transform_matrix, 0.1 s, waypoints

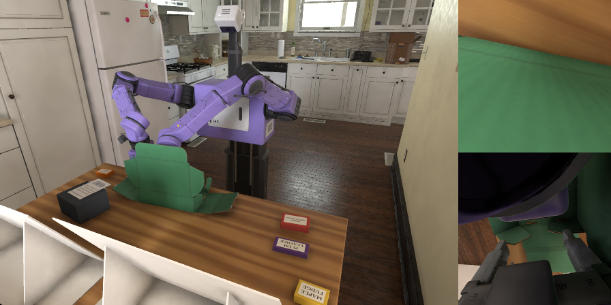R 493 -154 76, -16 -2 -99, 98 13 -16, 94. L 498 -40 15, 1 0 -100, 13 -99 0, 94. Base. Camera 1225 523 582, -83 -39 -41, -42 91 -1
right matrix: -0.127 0.979 -0.159 0.493 0.992 0.126 -0.018 -0.154 0.003 -0.160 -0.987 0.076; gripper: 0.094
left matrix: 0.991 0.135 0.007 0.498 0.135 -0.991 0.002 -0.040 0.007 -0.001 -1.000 0.015; gripper: 0.094
base: 0.000 0.000 0.000

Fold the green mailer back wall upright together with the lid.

right matrix: -0.130 0.973 -0.192 0.493 0.992 0.128 -0.023 -0.155 0.002 -0.194 -0.981 0.070
left matrix: 0.991 0.135 -0.001 0.498 0.135 -0.991 0.018 -0.040 0.001 -0.018 -1.000 -0.001
base: 0.000 0.000 -0.001
